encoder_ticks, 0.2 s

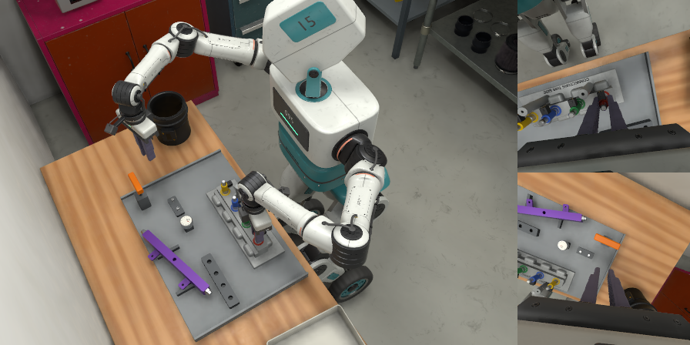R joints 113 26 -98 69 -72 99 -155, 545 -173 219, 0 0 -100, 30 -95 0, 19. L joints 114 48 -108 125 -77 81 -112, 359 178 98, 0 0 -100, 10 99 0, 19. Torso joints 279. Base. Camera 652 873 1464, -24 -53 -81, -88 47 -5
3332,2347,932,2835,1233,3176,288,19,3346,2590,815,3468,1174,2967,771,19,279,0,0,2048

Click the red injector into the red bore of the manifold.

3331,2346,932,2833,1233,3177,287,19,3328,2589,805,3471,1151,2954,776,9,279,0,0,2048
